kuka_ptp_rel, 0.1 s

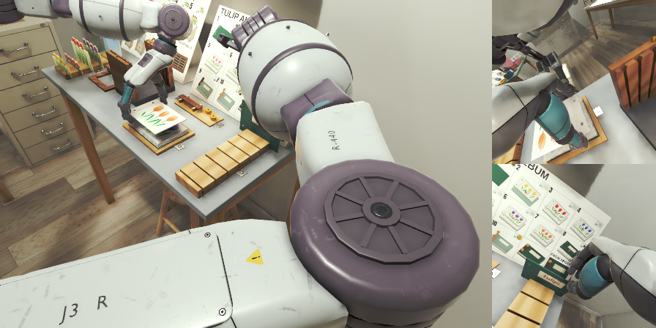R joints 136 30 -96 95 65 -68 64, 866 3 145, 3 1 -100, 99 14 3, 14, tips 21 41 153, 33 75 154, 9 76 154. L joints 132 53 -102 96 123 -108 -128, 640 317 60, -1 0 -100, 99 13 -1, 101, tips 22 -1 154, 30 -123 156, 5 -121 155. Torso joints 294. Base. Camera 369 -446 578, 48 54 -69, 78 -62 6

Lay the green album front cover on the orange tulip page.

R: PTP_REL {A1 -0.23, A2 -0.18, A3 -0.08, A4 -0.38, A5 0.23, A6 -0.09, A7 -0.33}
R: GRIP(14.0)
L: PTP_REL {A1 -0.04, A2 -0.17, A3 -0.17, A4 0.14, A5 -0.54, A6 0.09, A7 0.41}
L: GRIP(86.0)
